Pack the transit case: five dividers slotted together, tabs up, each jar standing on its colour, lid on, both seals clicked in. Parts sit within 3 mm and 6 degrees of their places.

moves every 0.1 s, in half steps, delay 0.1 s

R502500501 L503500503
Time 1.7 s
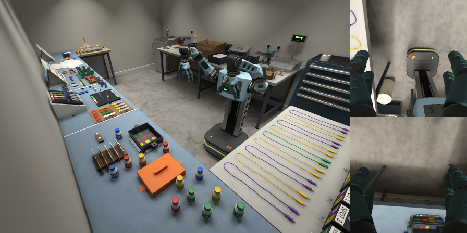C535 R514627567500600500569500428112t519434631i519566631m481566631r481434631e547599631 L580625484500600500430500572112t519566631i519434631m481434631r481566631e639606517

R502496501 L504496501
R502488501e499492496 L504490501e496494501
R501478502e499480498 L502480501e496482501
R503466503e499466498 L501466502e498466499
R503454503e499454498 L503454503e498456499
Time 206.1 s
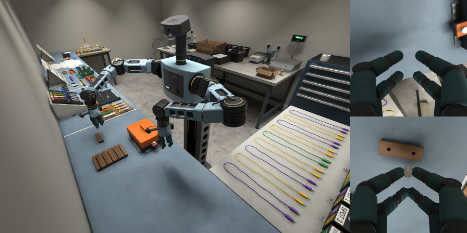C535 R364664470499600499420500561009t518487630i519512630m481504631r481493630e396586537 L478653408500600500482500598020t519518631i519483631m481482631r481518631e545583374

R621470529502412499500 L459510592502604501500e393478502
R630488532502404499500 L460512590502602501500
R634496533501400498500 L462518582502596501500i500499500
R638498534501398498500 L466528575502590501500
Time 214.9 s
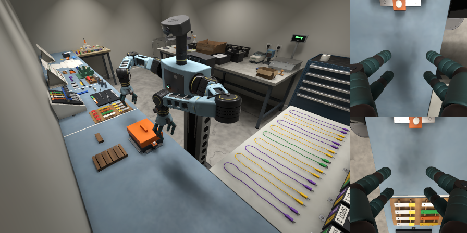C535 R411645502500600499421500438050t518467631i519533631m481533631r481467631e412588579 L480645415500600500579500562050t519533631i519467631m481467631r481533631e543580374

hold
hold
hold
hold
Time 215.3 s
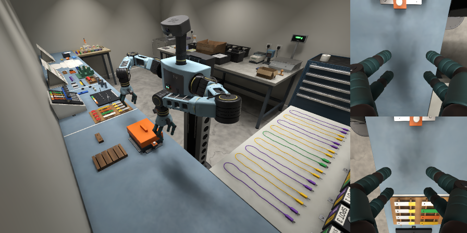C535 R411645502500600500421500438050t518467631i519533631m481533631r481467631e412588579 L480645415500600500579500562050t519533631i519467631m481467631r481533631e543580374

R504500501
hold
hold
hold
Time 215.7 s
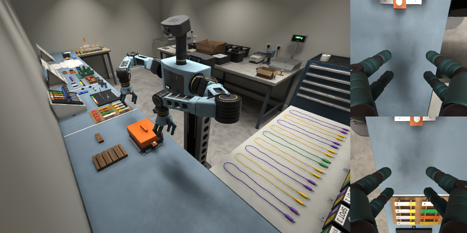C535 R411645502500600500421500438050t518467631i519533631m481533631r481467631e412588579 L480645415500600500579500562050t519533631i519467631m481467631r481533631e543580374

hold
hold
hold
hold
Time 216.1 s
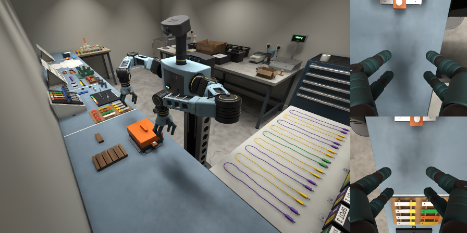C535 R411645502500600500421500438050t518467631i519533631m481533631r481467631e412588579 L480645415500600500579500562050t519533631i519467631m481467631r481533631e543580374

done
